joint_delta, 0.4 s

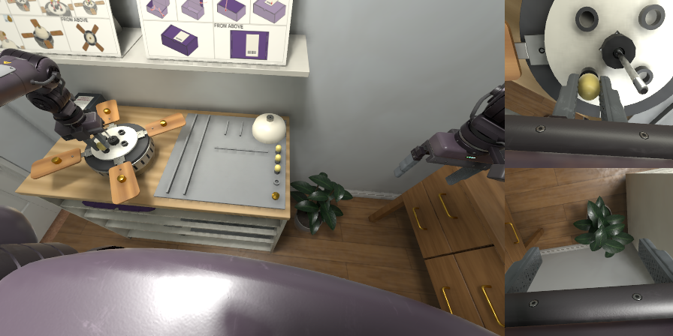R joints 145 61 -145 110 -78 21 129, 432 -360 1091, 0 0 -100, 0 100 0, 110. L joints 104 68 -127 56 -72 17 -68, 457 614 967, 1 2 -100, 54 -84 -1, 22. Torso joints 799. Base. Head 10 57. Camera 119 9 1497, 54 10 -84, 18 -98 0

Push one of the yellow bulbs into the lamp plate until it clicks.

R506504500504496499500500 L513509503509485495494478 B500500499
